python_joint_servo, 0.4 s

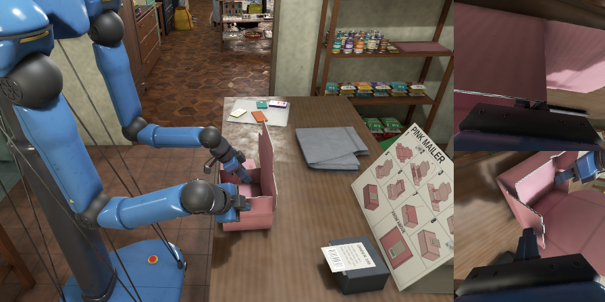R joints 13 1 117 40 -91 5, 518 -171 937, 48 55 -68, -4 79 61, 0. L joints -22 -1 104 -15 -71 26, 534 92 826, 57 3 -82, -6 100 0, 7. Torso joints 673. Base. Camera 504 -820 1571, -4 83 -56, 100 3 -2
right.servo_j([0.231, 0.013, 2.039, 0.703, -1.584, 0.084])
right.gripper.move(0.000)
left.servo_j([-0.378, -0.010, 1.807, -0.254, -1.242, 0.448])
left.gripper.move(0.007)
torso.move(0.673)
base.move(0.000, 0.000, 0.000)

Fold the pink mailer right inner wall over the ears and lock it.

right.servo_j([-0.086, 0.034, 2.099, 0.251, -1.586, 0.187])
right.gripper.move(0.018)
left.servo_j([-0.375, -0.012, 1.801, -0.250, -1.233, 0.438])
left.gripper.move(0.000)
